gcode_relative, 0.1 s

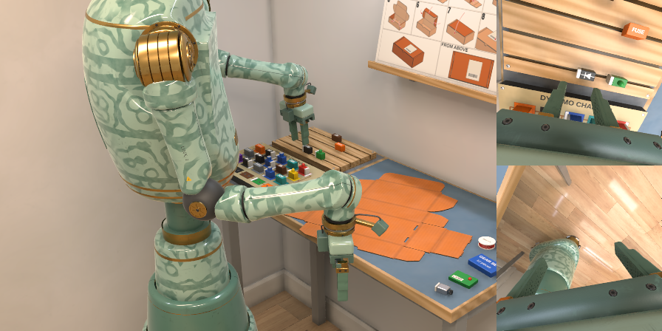R 361 -308 58, 0 0 -100, 0 -100 0, 110. L 314 464 50, 8 5 -100, 61 -80 0, 41. Base. Camera 248 -1554 927, -5 90 -43, 100 2 -7

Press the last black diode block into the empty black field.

T2 G91 G1 X6.8 Y1.7 Z-1.4
